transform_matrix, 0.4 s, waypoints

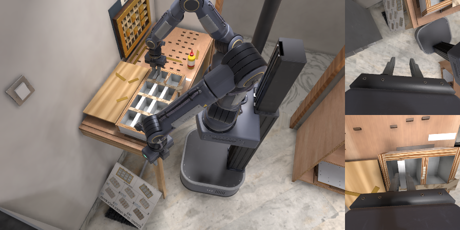R 431 -144 925, 1 0 -100, -98 18 -1, 17. L 279 425 1051, 0 -1 -100, -58 -81 1, 40. Base. Camera 151 770 1879, 12 -55 -83, -98 -19 -2
right matrix: -0.183 -0.983 0.007 0.431 -0.983 0.183 0.000 -0.144 -0.001 -0.006 -1.000 0.925; gripper: 0.017
left matrix: 0.812 -0.584 -0.003 0.279 -0.584 -0.811 -0.008 0.425 0.002 0.008 -1.000 1.051; gripper: 0.040
base: 0.000 0.000 0.000

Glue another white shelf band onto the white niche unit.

right matrix: -0.184 -0.983 0.006 0.431 -0.983 0.184 0.000 -0.144 -0.001 -0.006 -1.000 0.914; gripper: 0.012
left matrix: 0.812 -0.584 -0.003 0.279 -0.584 -0.812 -0.007 0.425 0.001 0.008 -1.000 1.051
